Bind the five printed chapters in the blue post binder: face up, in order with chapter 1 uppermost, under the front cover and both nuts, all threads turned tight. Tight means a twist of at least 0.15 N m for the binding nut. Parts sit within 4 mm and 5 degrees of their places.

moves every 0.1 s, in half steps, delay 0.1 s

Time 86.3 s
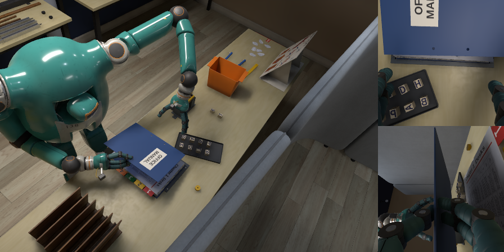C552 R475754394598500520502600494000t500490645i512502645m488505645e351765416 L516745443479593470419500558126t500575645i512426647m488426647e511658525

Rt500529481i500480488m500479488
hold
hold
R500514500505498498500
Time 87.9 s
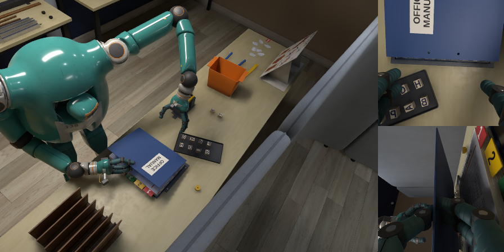C552 R477762393598494519506600497000t500490645i512502645m488505645e352765416 L516745443479593470419500558107t500563646i512439647m488439647e511658525

R500508500500500500500 Lt500494500i500511500m500511500
R500506500497500501500 Lt500494500i500512500m500512500
R499504502497500501500 Lt500493500i500512500m500512500
Lt500492500i500511500m500511500
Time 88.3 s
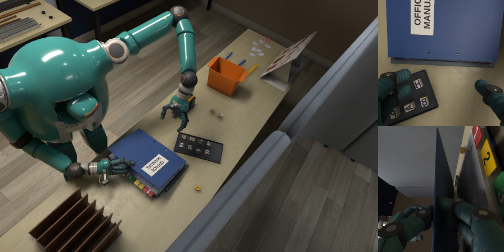C552 R477764393598495519506600496000t500490645i512502645m488505645e352765416 L516745443479593470419500558085t500555646i512453647m488453647e511658525

R500502500500500500500 Lt500492500i500505500m500505500
Lt500491500i500504500m500504500
Lt500491500
R500498500 Lt500499500i500504500m500504500
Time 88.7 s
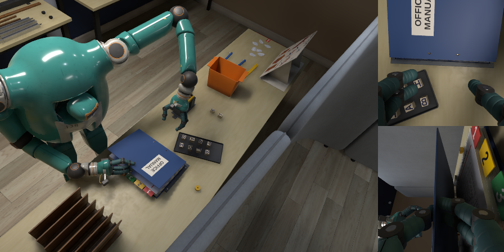C552 R477764393598496519505600495000t500490645i512502645m488506645e351765416 L516745443479593470419500558067t500545646i512460647m488460647e511658525

Lt500487498i500513498m500513498
R500498500499500502500t500524486i500486492m500484492 L502500495502498501500t500493500i500505500m500505500
R500494500498500514500t500508496i500495498m500494498 L516500472507480505500t500488500i500505500m500505500
R500492500498502525500t500499500i500501500m500501500 L533500445514458508500t500496501i500504501m500504501
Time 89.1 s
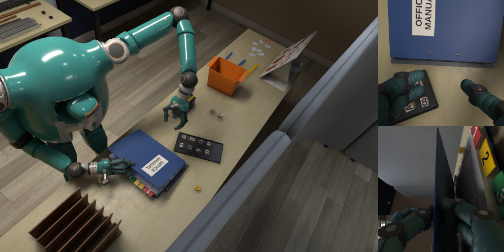C552 R477764394598498519503600495000t500490645i512503645m488506645e351765416 L517745442479593471417499556050t500535645i512468646m488468646e512659525

R501502498500504530500t500498500i500502500m500502500 L551502418524436510500t500495500
R501516498500504530500t500497500i500503500m500503500e512500507 L562504398527422512500t500495499i500504500m500504500e562552398
R503522497500504530500t500497500i500504500m500503500e513502495 L565508391526414511500t500486497i500509498m500509498e555544384
R503522497497504531500e517502490 L565510391525412507500t500497499i500503499m500503499
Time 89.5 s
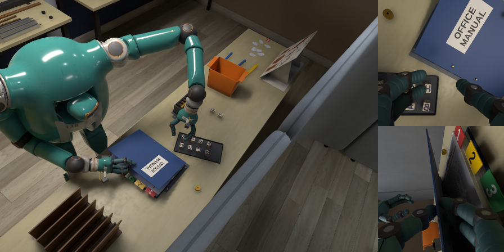C552 R477765393597520517481598494003t500487645i512506645m488509645e353765416 L529746423484596478401485509038t500528645i512473647m488473647e523669510

R504520500497504531500t500500499m500502500e521502487 L564516393525412507500t500502501i500499500m500499500
R501518498498504530500t500499500i500506500m500504500e520502485 L564520393523412503500i500496501m500496501
R485512495500502520500t500498500i500509500m500506500e500500489 L563530395522410501500
R464508493500500511500t500497501i500508501m500508501e477500497 L561540400518412499500
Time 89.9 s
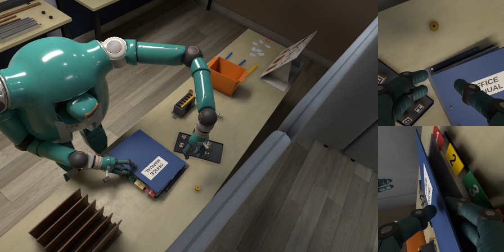C552 R477770393591540514461592493008t500485645i512511645m488511645e357766414 L543750400491599488418486444036t500527645i512474646m488474646e530677482

R454508491499500508500i500504501m500510501e465500500 L553554414515418496500
R454508491499500506500m500511502 L544564430513424495500
R459502493498500504500t500499500m500508502 L534564447511434494500
R461502494498500504500 L521564472509446495500
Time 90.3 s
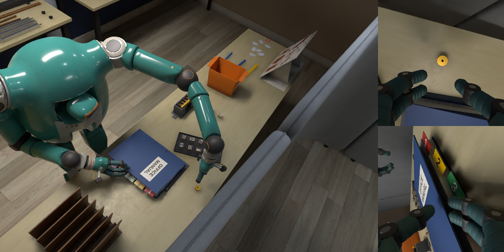C552 R468771391588545513456589493018t500483645i512517646m488520646e351765413 L554762382497600497464496407037t500528646i512473646m488473646e526685453

R469492497500500504500 L509550489504462495500
R482476501m500497500 L505524498502482496500
R507456509494494499500t500494500i500506500m500501499 L502506501
R532438521486482498500
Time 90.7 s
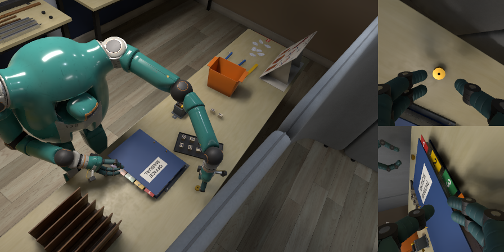C552 R463768391587547513453588492019t500482645i512517646m488521647e347765414 L556770380500600500486500401037t500528646i512473646m488473646e521692443

R551416524476472494500t500495500e572508435
R559396524468464493500m500501500e596500411
R552384510462458492500e607488390
R533382484461456490500e602470372
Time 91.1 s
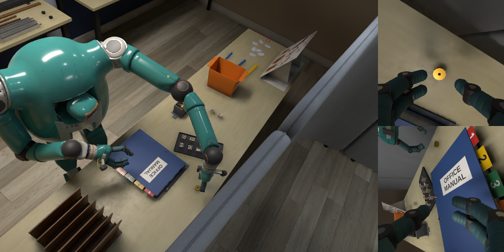C552 R473748397585547523462586464029t500476645i512522646m488523646e362766402 L556770380500600500486500401037t500528646i512473646m488473646e521692443

R507390455461456490500
R485392430462456492500
R468398414462456492500
R457406405463456490500
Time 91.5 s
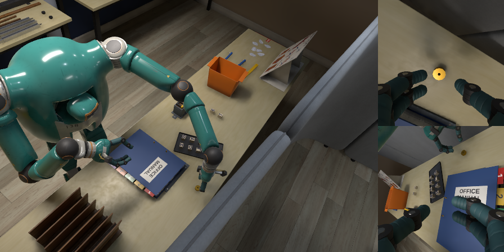C552 R473724386578551535485571431029t500476645i512523646m488523646e380757373 L556770380500600500486500401037t500528646i512473646m488473646e521692443

R441420405465456491500e487424381
R424438404465458491500e446420383
R407458407465458491500e408424396
R394478412466460492500e389434423
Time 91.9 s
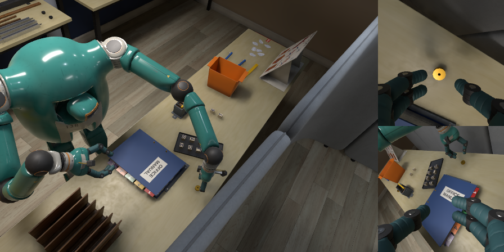C552 R458709365570557543514548414029t500476645i512523646m488523646e377740346 L556770380500600500486500401037t500528646i512473646m488473646e521692443

R389496419466460492500e379444447
R388510423468460493500e373448466
R389522423467462495500e375448482
R395534421466462494500e382448496
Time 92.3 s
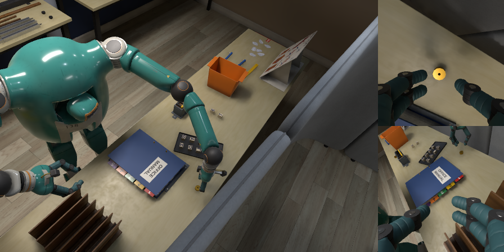C552 R434710347560565547542524412029t500476645i512523646m488523646e351727333 L556770380500600500486500401037t500528646i512473646m488473646e521692443

R411542429470464494500e402456505
R436542442476472494500e431466507
R463534460484482497500e463482506
R486516483
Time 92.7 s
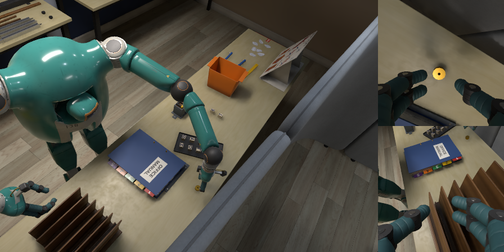C552 R417718333553571545561505421029t500476645i512523646m488523646e330718333 L555770380500600500486500401037t500528646i512473646m488473646e521692443

R497504497497498501500
hold
hold
L493530501t500498500i500501500m500501500
L486558503t500494498i500504499m500504499
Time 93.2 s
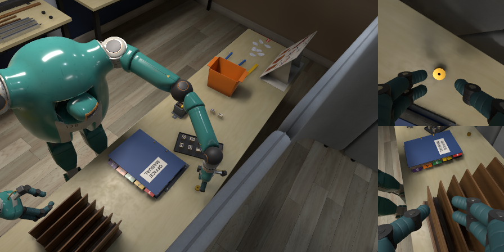C552 R416720332552573545563503422029t500476645i512523646m488523646e328717334 L556770380500600500486500401037t500528646i512473646m488473646e521692443

L490564502t500498500i500501500m500501500
L498548499t500501500i500501500m500501500
L498534499
L500522500
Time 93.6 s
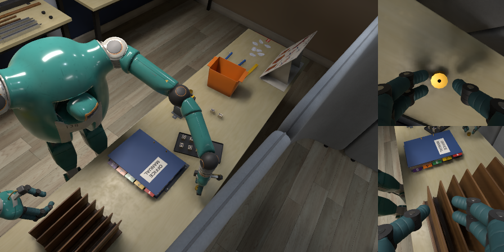C552 R416720332552573545563503422029t500476645i512523646m488523646e328717334 L554782380500600500486500401033t500525645i512475646m488475646e519698442

L500510500
hold
hold
L502500501t500497500i500503500m500503500
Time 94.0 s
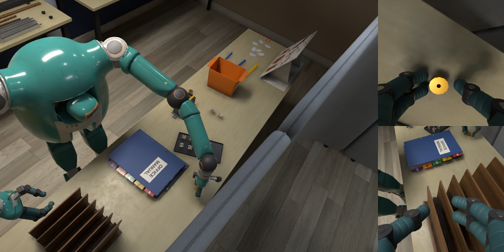C552 R416719332552573545563503422029t500476645i512523646m488523646e328717334 L553785380500600500486500401034t500526645i512475646m488475646e518700441

Lt500496500i500504500m500504500
Lt500496500i500504500m500504500
Lt500496500i500504500m500504500
Lt500496500i500504500m500504500
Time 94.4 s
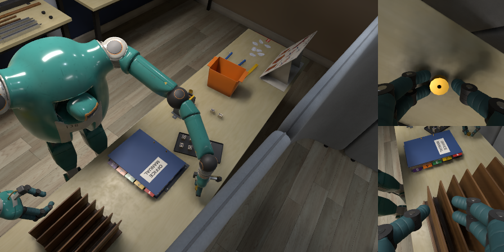C552 R416720332552573545563503422029t500476645i512523646m488523646e328717334 L554785380500600500486500401026t500522645i512479646m488479646e518700441

Lt500496500i500504500m500504500
Lt500496500i500504500m500504500
Lt500496500i500504500m500504500
Lt500501500i500504500m500499500
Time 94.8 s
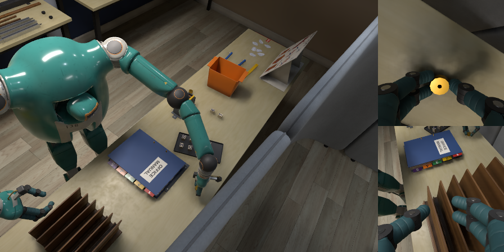C552 R416720332552573545563503422029t500476645i512523646m488523646e328717334 L554785380500600500486500401019t500518645i512483646m488482647e518700441

Lt500499500i500499500m500501500
Lt500495498i500502499m500504499
Lt500491497i500504498m500507498
Li500505498
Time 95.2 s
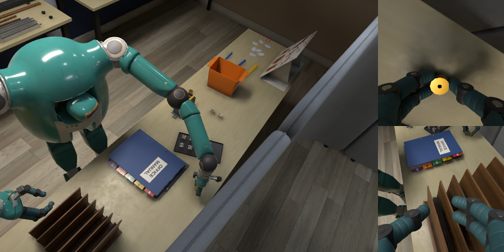C552 R416720332552573545563503422029t500476645i512523646m488523646e328717334 L554785380500600500486500401017t500518645i512484646m488483647e518700441

hold
Li500505499
Lm500507498
hold
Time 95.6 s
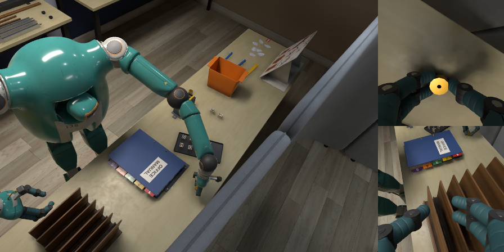C552 R416720332552573545563503422029t500476645i512523646m488523646e328717334 L554785380500600500486500401016t500517645i512484646m488483647e518700441

L500498500
L500488500
L500474500500498500500
L497456501500490500500
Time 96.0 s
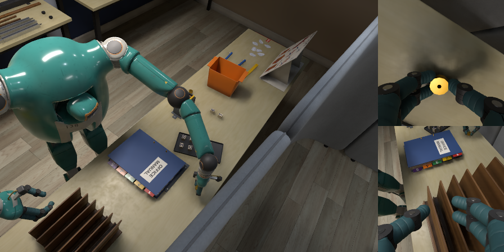C552 R416720332552573545563503422029t500476645i512523646m488523646e328717334 L554783380500600500486500401016t500517645i512485646m488483647e519700441

L493438506500476500500
L483418519500452500500
L470408533499430502500
L453418552499418502500i500505498
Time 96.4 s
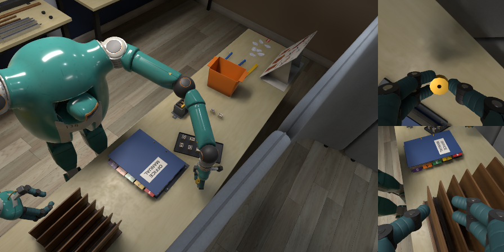C552 R416720331552573545563503422029t500476645i512523646m488523646e328717334 L551768383501600500513500401016t500517645i512485646m488483647e524690448

L438438567501416503500t500492497i500506498m500508497
L430462576501416503500t500491497
L424480580501418503500t500490497i500507498m500509497
L422494584501418503500e505468579
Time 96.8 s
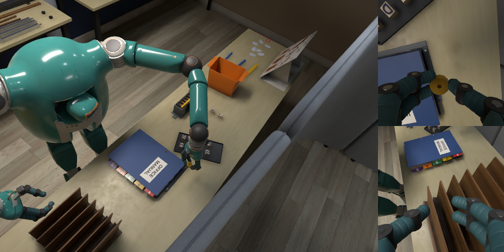C552 R416720332552572545563503422029t500476645i512523646m488523646e328717334 L538756397501600500568499427015t500517645i512485646m488483646e529678467

L422504584501416503500
L423510582499416502500
L425516581501420503500
L442522562501434503500
